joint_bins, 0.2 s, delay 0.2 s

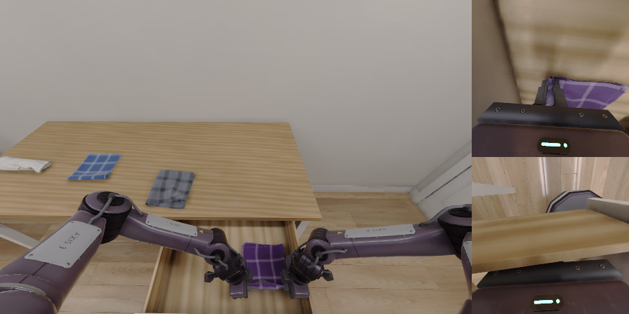R joints 63 49 -123 107 -40 -23 50, 256 -187 698, -10 11 -99, -99 0 10, 4. L joints 59 17 -119 94 -36 -20 67, 259 -40 695, -10 -31 -95, 99 0 -10, 12. Torso joints 769. Base. Head 0 45. Camera 136 -1 1482, 70 0 -71, 0 -100 0

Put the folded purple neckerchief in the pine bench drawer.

128 128 128 128 128 128 128 0 128 127 129 126 127 129 128 13 128 128 128 128 128 128
